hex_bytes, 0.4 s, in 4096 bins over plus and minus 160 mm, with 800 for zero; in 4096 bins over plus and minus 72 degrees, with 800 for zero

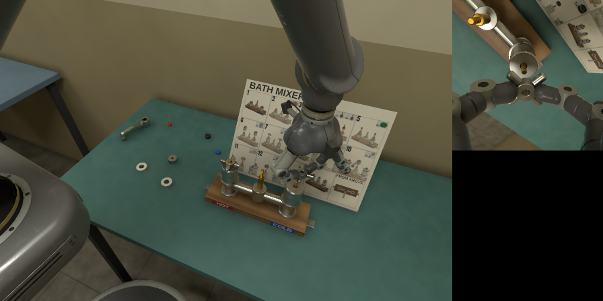R 188 468 400, 7 100 3, 92 -8 38, 18, tips 0 -24 157, 30 99 175, 0 17 160, -30 103 173. Camera 661, 1 70 71, 100 -1 0

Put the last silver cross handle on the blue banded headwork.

84D7EB9078278077BAFA9800800800800800800800800800800800800
